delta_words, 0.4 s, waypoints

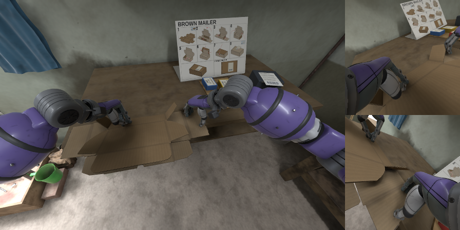R 91 408 352, 0 100 1, -65 -1 76, 58, tips 15 10 124, 21 83 125, 4 83 125, -12 84 122. L -179 385 316, 31 95 1, -3 2 -100, 0, tips 17 -43 116, 26 -51 126, 6 -34 116, -12 -49 119. Base. Camera 1245, 0 74 68, 100 0 0

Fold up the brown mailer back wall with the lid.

R down 15 tipaway 0 open 1t503500500i500500500m500502502r500500500 L left 1 down 22 near 2 tipnear 1 tipright 1t498505502i499501500m491483512r499494503
